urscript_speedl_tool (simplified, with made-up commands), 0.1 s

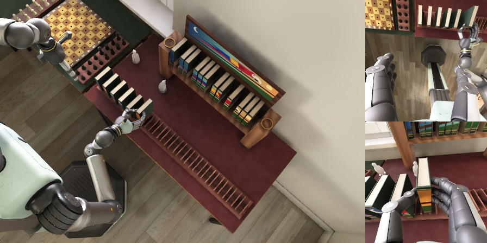R -140 1386 475, 61 42 67, 74 0 -67, 19, tips 0 -21 144, 23 16 147, 0 16 147, -23 16 146. L -415 1045 553, 0 100 0, 74 0 -67, 126, tips 0 76 145, 23 -74 147, 0 -74 147, -23 -74 147. Base. Camera 1552, 6 95 30, 100 -6 0

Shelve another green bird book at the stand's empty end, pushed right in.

right: speedl(in_tool([0.109, 0.204, 0.034, 0.00, 0.00, 0.00]), a=5)
right: rq_move(246)
right: set_thumb([0.000, 0.000, 0.000])
right: set_index([0.000, 0.000, 0.000])
right: set_middle([0.000, 0.000, 0.000])
right: set_ring([0.000, 0.000, 0.000])
left: speedl(in_tool([0.000, 0.000, 0.000, 0.00, 0.00, 0.00]), a=5)
left: rq_move(0)
left: set_thumb([0.000, 0.000, 0.000])
left: set_index([0.000, 0.000, 0.000])
left: set_middle([0.000, 0.000, 0.000])
left: set_ring([0.000, 0.000, 0.000])
set_base([0.000, 0.000, 0.00])
